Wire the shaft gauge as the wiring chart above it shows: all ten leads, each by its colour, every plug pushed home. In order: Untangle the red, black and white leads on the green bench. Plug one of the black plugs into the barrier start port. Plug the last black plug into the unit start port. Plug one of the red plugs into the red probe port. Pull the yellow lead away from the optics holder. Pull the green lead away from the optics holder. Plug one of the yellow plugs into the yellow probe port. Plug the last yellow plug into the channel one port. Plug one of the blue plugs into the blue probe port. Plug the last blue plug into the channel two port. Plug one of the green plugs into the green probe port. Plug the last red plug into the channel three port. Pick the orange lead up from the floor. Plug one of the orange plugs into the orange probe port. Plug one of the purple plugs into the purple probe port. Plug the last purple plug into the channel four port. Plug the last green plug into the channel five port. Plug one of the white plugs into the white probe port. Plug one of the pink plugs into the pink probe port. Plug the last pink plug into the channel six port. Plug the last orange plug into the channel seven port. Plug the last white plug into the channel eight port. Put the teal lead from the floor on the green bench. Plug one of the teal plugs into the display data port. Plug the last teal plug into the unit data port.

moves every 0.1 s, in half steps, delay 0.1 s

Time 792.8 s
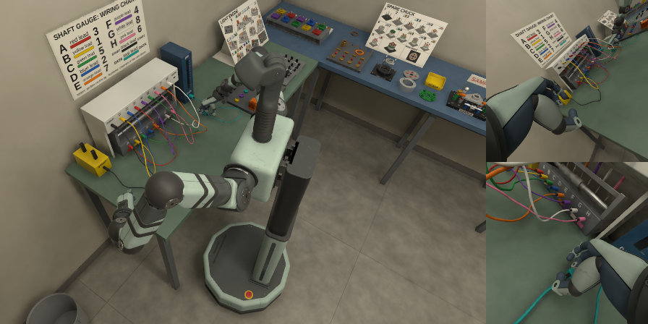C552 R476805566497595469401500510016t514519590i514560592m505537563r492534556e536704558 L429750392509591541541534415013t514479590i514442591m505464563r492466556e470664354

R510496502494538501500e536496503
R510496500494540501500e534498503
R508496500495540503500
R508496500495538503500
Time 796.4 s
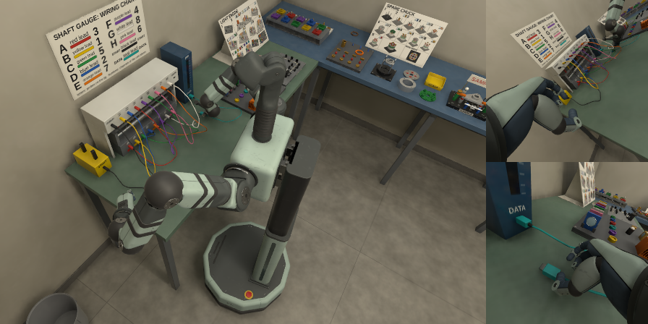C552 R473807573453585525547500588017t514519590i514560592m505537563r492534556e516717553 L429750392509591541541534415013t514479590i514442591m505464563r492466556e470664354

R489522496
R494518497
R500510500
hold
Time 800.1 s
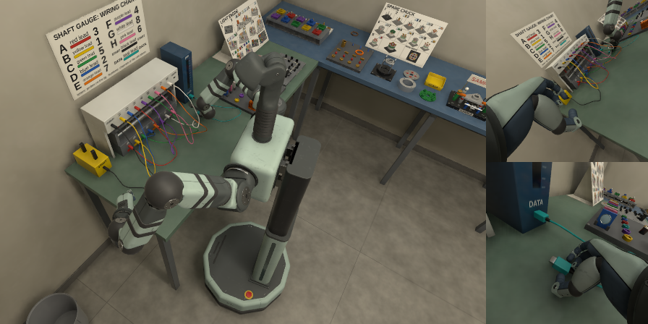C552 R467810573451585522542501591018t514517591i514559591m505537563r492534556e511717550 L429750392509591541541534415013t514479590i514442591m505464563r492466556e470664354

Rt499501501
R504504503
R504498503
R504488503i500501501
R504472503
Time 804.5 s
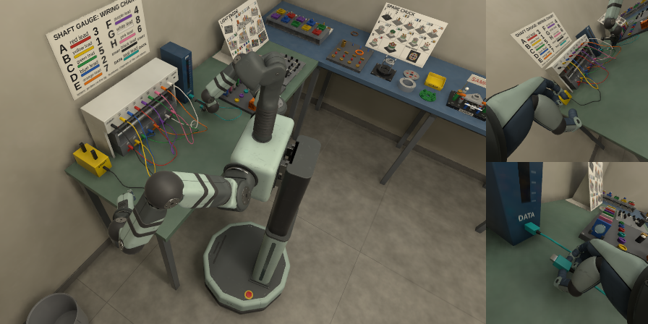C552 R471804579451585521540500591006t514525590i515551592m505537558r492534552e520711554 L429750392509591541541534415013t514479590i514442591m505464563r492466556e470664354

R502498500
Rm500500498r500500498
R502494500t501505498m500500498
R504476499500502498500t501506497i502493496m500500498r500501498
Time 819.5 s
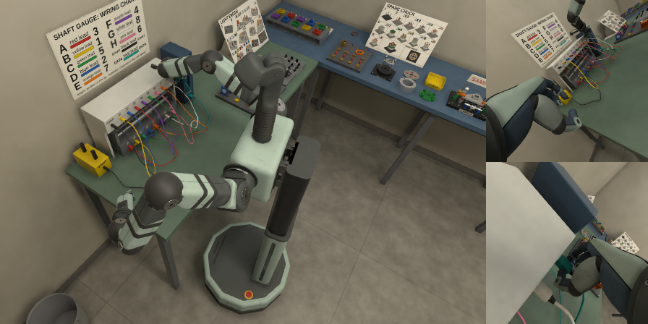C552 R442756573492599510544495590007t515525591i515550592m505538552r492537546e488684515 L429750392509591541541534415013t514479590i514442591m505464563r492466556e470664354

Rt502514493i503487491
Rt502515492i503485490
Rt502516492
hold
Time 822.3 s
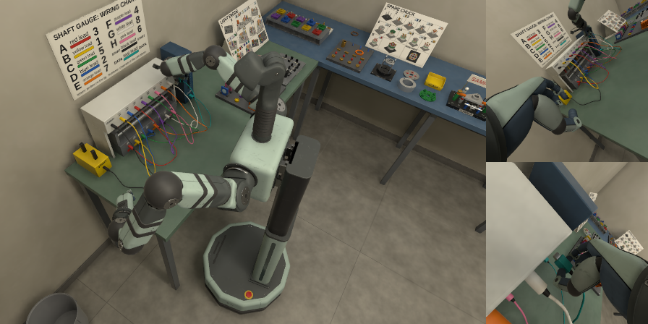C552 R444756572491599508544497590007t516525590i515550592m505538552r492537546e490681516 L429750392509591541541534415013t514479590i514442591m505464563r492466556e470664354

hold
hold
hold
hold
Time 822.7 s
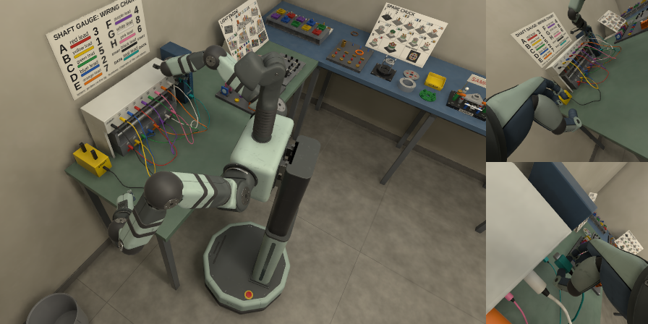C552 R444756572491599508544497590007t516525591i515550592m505538552r492537546e490681517 L429750392509591541541534415013t514479590i514442591m505464563r492466556e470664354

R503498505502510490500
R499496504504518480500
R490498500
R488498500501504496500
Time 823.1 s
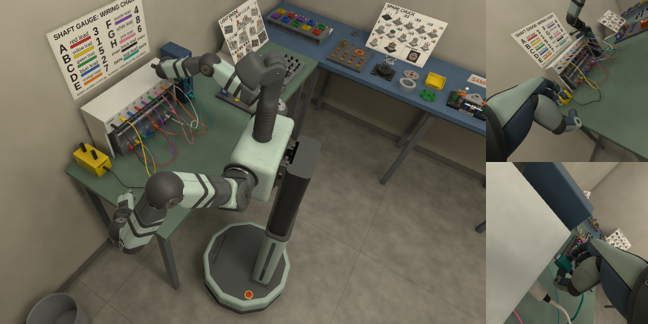C552 R443756572500599510550491586007t516525591i515550592m505538552r492537546e483690511 L429750392509591541541534415013t514479590i514442591m505464563r492466556e470664354

R499498506495502503500
R505498507491500506500
R505498505502500498500
R502500502518500489500
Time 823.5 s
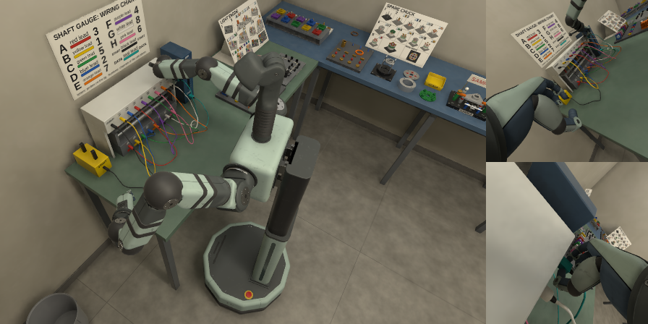C552 R442755573498600507551495586007t516525591i515550592m505538552r492537546e484691512 L429750392509591541541534415013t514479590i514442591m505464563r492466556e470664354

R498502498518500489500t500508496i501492495m500500501
R498500500t500507497i501493496e489514482
R502498502497500504500t500509496i502491495
R504498503488500508500t500510496i502489494
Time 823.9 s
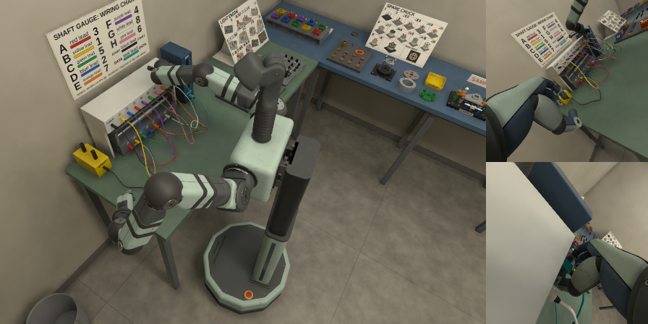C552 R442755573504599516551484585007t515525590i515551592m505538553r492537546e481695508 L429750392509591541541534415013t514479590i514442591m505464563r492466556e470664354

Rt501509496i502490494
Rt501510496i502489494
Rt501509496i502490494
R502498500t501510496i502489494
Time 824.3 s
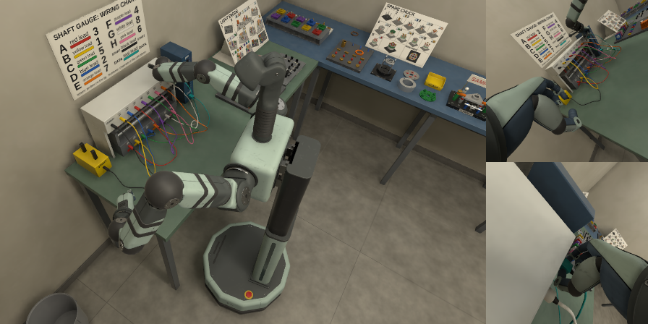C552 R442755573500599511551490586006t515525590i515550592m505538553r492537546e482693509 L429750392509591541541534415013t514479590i514442591m505464563r492466556e470664354

Rt502512495i503488493
Rt502514494i503486492
Rt502515493i502485490
R498500502t502517491i499482487
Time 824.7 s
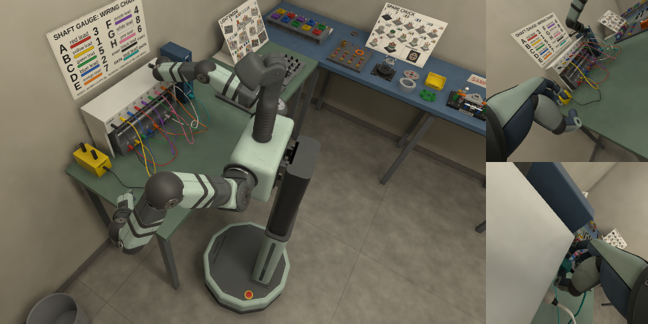C552 R442755573500599511551490585006t514525591i516550592m505538553r492537546e482693509 L429750392509591541541534415013t514479590i514442591m505464563r492466556e470664354

R497500506t503516492i503484489
R493500507t503513494i503487491
R484500509t503515493i503485490
R480500508t504517491i504483488
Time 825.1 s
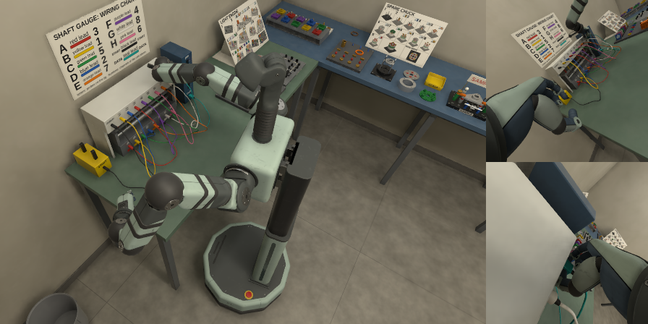C552 R441755574501599511551490585006t513525590i515551592m505538553r492537546e480697509 L429750392509591541541534415013t514479590i514442591m505464563r492466556e470664354

R478498508t505518491
R480498506
R485496503t505518490
Ri504482488
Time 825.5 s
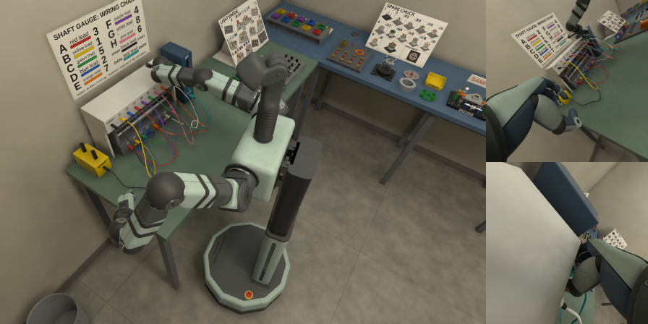C552 R439756575501599511552490585005t512526590i515551592m505538553r492537546e479702508 L429750392509591541541534415013t514479590i514442591m505464563r492466556e470665354

hold
R496494499
R500494500
R504494501
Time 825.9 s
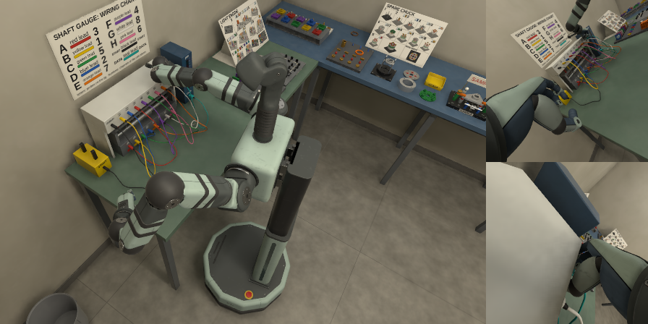C552 R439756575501599511551490585005t512527590i515551592m505538553r492537546e479701508 L429750392509591541541534415013t514479590i514442591m505464563r492466556e470664354

R506494499
R506494499
R506496499
hold
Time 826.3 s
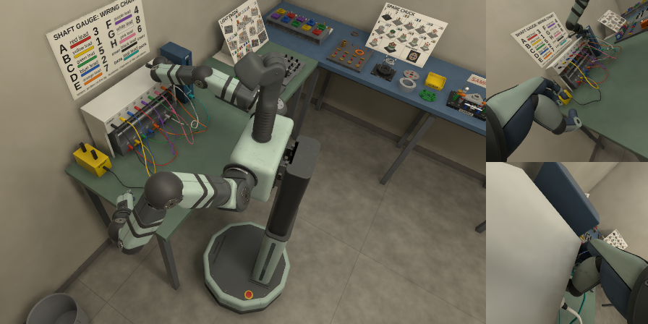C552 R439756575501599511551490586005t513527590i515551592m505538553r492537546e480698509 L429750392509591541541534415013t514479590i514442591m505464563r492466556e470664354

hold
Rt502513494i503485491
R507494497t501505498i501495497
Rt500499500i500501500
hold
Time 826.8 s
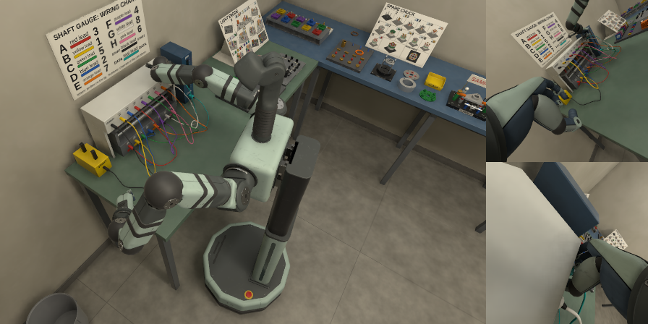C552 R439756575500599511551490586006t513526591i515552593m505538553r492537546e480697509 L429750392509591541541534415013t514479590i514442591m505464563r492466556e470664354

hold
Rt500499499i500500499
Rt500497500i500502499
Rt500494500i499506499m500499503r500499502
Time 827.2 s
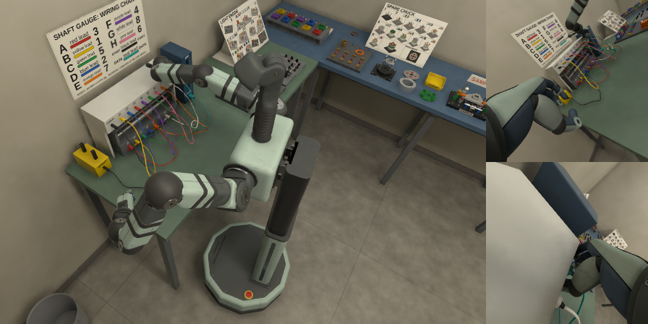C552 R439755574500599511551490585008t513525590i515553593m505538553r492537546e480697509 L429750392509591541541534415013t514479590i514442591m505464563r492466556e470664354

R506502499t500496500m500500505r500499504
Rt501499500i500502500m500500505r500499504
Rt501501500m500500505r500499505
Rm500499504r500499504
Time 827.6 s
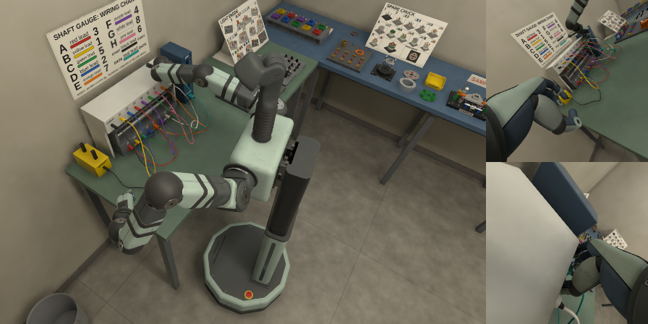C552 R440755574501599511551490585015t514521590i514559592m505537557r492536550e480697509 L429750392509591541541534415013t514479590i514442591m505464563r492466556e470664354

Rm500499503r500499504
Rm500500502
R510500502503500505500
R515502499508500514500
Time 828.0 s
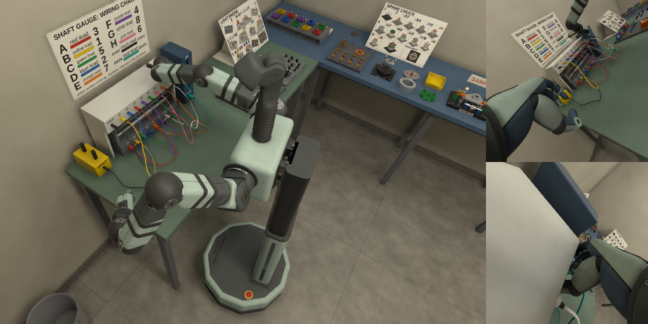C552 R440756574500599511551490586013t514522590i515558592m505537562r492534555e481696509 L429750392509591541541534415013t514479590i514442591m505464563r492466556e470664354

R517502495514498523500
R520502492519498530500
R520502492520496534500
R520502492522496535500
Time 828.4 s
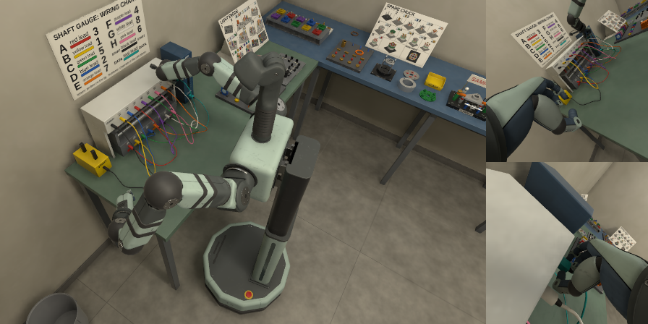C552 R442756574483596521552490585013t514522590i515558592m505537562r492534555e490682516 L429750392509591541541534415013t514479590i514442591m505464563r492466556e470664354

R516504491520498532500
R514504491517498528500
R511504494510498520500
hold
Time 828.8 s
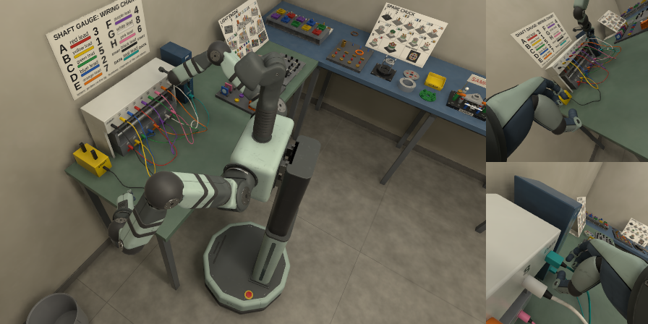C552 R444757572464588532552490585013t514522590i515558592m505537562r492534555e494677519 L429750392509591541541534415013t514479590i514442591m505464563r492466556e470664354

R504500501
hold
hold
hold
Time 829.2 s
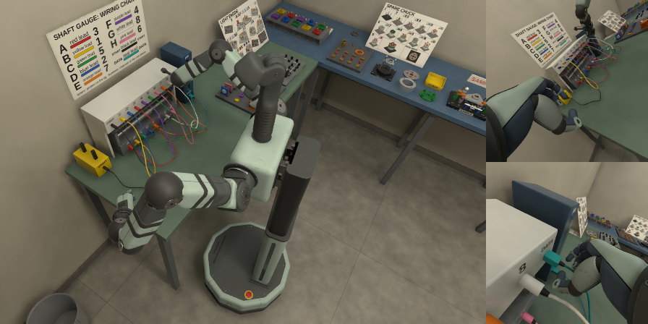C552 R444757572460585533552491585013t514522590i515558592m505537562r492534555e495677520 L429750392509591541541534415013t514479590i514442591m505464563r492466556e470664354

hold
R502498502
hold
R502500502
hold
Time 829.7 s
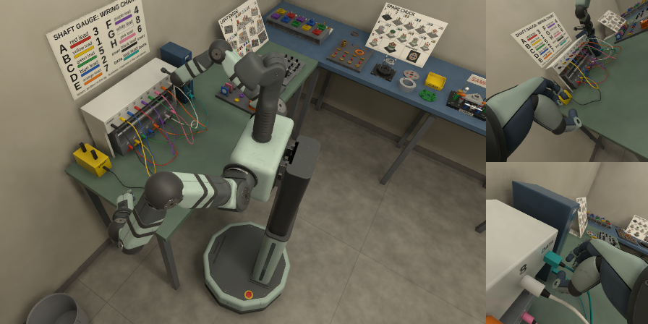C552 R444757572460586533552491585013t514522590i515558592m505537562r492534555e495677519 L429750392509591541541534415013t514479590i514442591m505464563r492466556e470664354

hold
hold
Rt500503500i500496499
Rt500505500i500495499
Ri500495500
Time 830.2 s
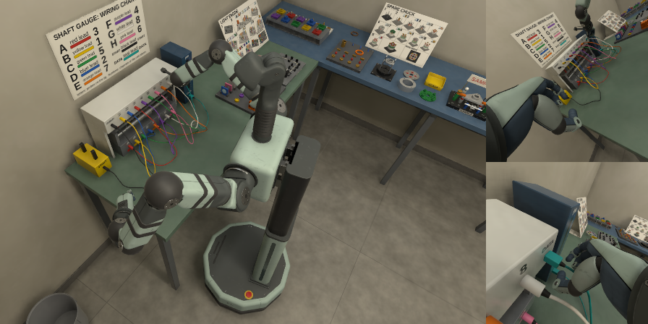C552 R444757572460586533552491585011t514523590i515556592m505537562r492534555e495677520 L429750392509591541541534415013t514479590i514442591m505464563r492466556e470664354

Ri500495500
Ri500495500
Rt500501500i501495500
Rt500502500i500495500
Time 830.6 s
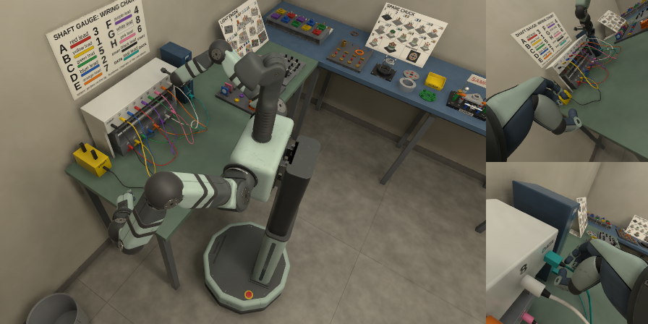C552 R444757572460586533552491585004t514527590i515550592m505537562r492534555e495677520 L429750392509591541541534415013t514479590i514442591m505464563r492466556e470664354

Rt500503500i500495500
Rt500504500i501495500
Rt500504500i501495499
Rt500499500i501495499
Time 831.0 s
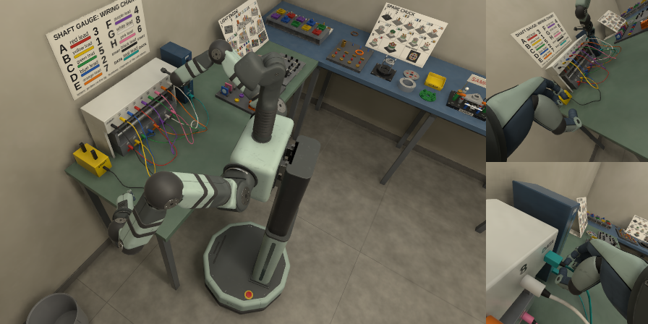C552 R444757572460586533552491585000t514529591i516545592m505537562r492534555e495677520 L429750392509591541541534415013t514479590i514442591m505464563r492466556e470664354

Rt500502498i500497498
Rt501506497i501495496m500500498r500500498
Rt501507497i501495496m500500497
Ri501495497r500500498
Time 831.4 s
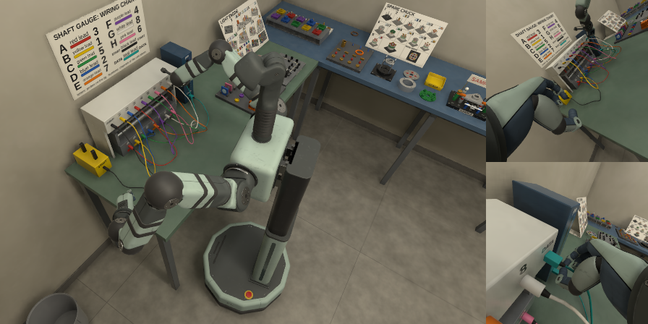C552 R444757572460586533552491585000t514529590i516543591m505537562r492534555e495677520 L429750392509591541541534415013t514479590i514442591m505464563r492466556e470664354

Rm500500497r500500498
Rt501506498r500500498
Rm500500497r500500498
Rr500500498
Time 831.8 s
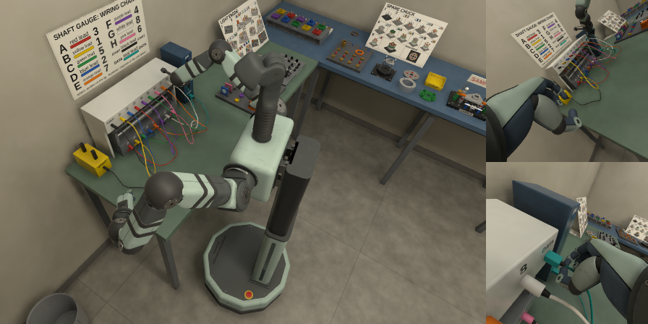C552 R444757572460586533552491585000t514530590i516543591m505537558r492534551e495677520 L429750392509591541541534415013t514479590i514442591m505464563r492466556e470664354

R502494502
R497494504m500500498r500500498
R493494505
R487498504i501494497m500500498r500501498
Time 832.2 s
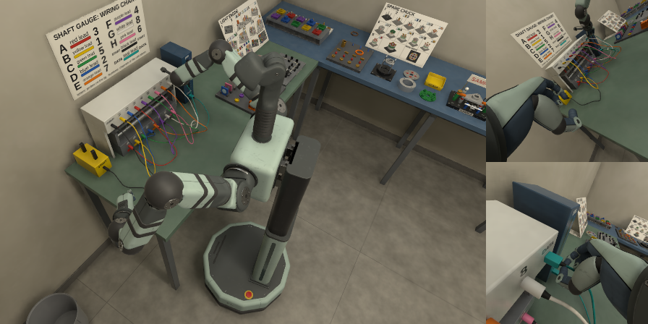C552 R444756573461586533552491585000t514530590i516543591m505537555r492534549e495677519 L429750392509591541541534415013t514479590i514442591m505464563r492466556e470664354

R483498503m500500498
R481498502
Rm500501499r499501499
hold
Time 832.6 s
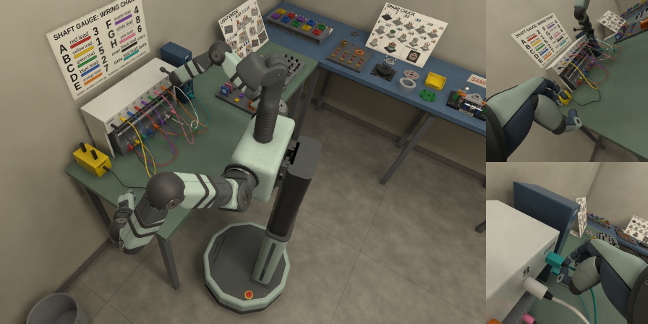C552 R443756573461586534553491585000t513531590i516543592m505537553r492536548e494678519 L429750392509591541541534415013t514479590i514442591m505464563r492466556e470664354

R489498504
R491498502
R495496503
R496496501
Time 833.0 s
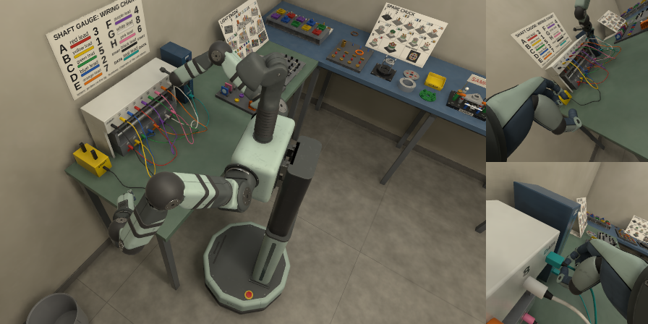C552 R443756573461586533552491585000t513531590i516543592m505538553r491536547e494678519 L429750392509591541541534415013t514479590i514442591m505464563r492466556e470665354

R496496501
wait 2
Rt502505498
Rt502502499i501498498m500500501r501499501
Rt501496501i499507499m500497504r501498505
